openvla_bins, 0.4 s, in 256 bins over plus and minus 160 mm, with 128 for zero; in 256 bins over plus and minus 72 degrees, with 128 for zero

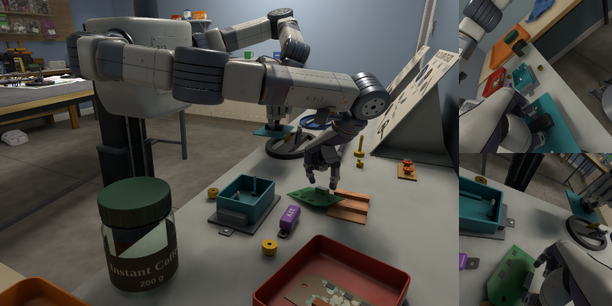R 219 66 698, 10 97 22, -50 -14 85, 29, tips 14 16 124, 15 77 126, 6 44 74, -10 40 66, -22 40 59. L 133 -84 867, 1 93 36, 47 -32 82, 9, tips 16 -30 124, 16 -63 125, 7 -45 62, -11 -43 56, -22 -41 51. Camera 354, -1 -93 -35

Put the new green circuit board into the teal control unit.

130 136 130 128 128 128 79 128 128 128 128 128 128 128 128 128 128 128 128 128 128 128 128 128 128 128 128 128 0 128 128 128 128 128 128 128 128 128 128 128 128 128 128 128
